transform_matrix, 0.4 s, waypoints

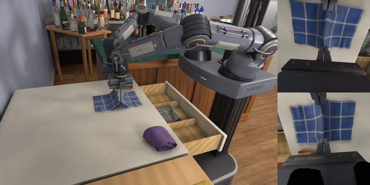R 585 -164 839, 1 16 -99, 100 -7 0, 2. L 594 -43 838, 0 -5 -100, -100 8 0, 2. Base. Camera 837 680 1301, -37 -79 -49, -91 41 4
right matrix: 0.072 0.997 0.010 0.585 0.985 -0.072 0.158 -0.164 0.158 -0.002 -0.987 0.839; gripper: 0.002
left matrix: -0.079 -0.997 -0.002 0.594 -0.996 0.079 -0.051 -0.043 0.051 -0.002 -0.999 0.838; gripper: 0.002
base: 0.000 0.000 0.000

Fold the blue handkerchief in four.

right matrix: 0.072 0.997 0.009 0.584 0.985 -0.073 0.159 -0.164 0.159 -0.002 -0.987 0.882
left matrix: -0.078 -0.997 -0.005 0.594 -0.996 0.078 -0.051 -0.042 0.051 0.001 -0.999 0.880; gripper: 0.003
